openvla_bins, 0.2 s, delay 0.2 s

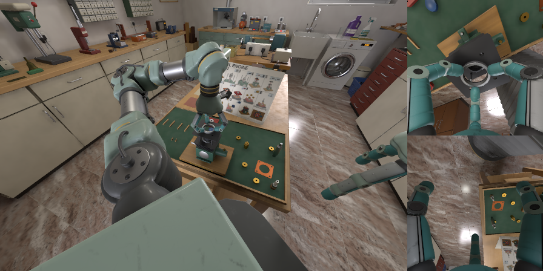R 309 103 245, 0 71 70, -52 -60 61, 142, tips 0 -82 147, 71 41 147, -71 41 147. L 19 -29 534, 0 71 70, 92 27 -28, 44, tips 0 31 133, 26 -15 133, -26 -15 132. Base. Head 59 45. Camera 538, 0 -71 -70

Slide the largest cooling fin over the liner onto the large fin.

128 128 128 128 128 128 255 128 128 128 128 128 128 128 128 128 128 131 130 128 130 128 53 128 128 128 128 128 128 128 128 128 128 128 128 128 128
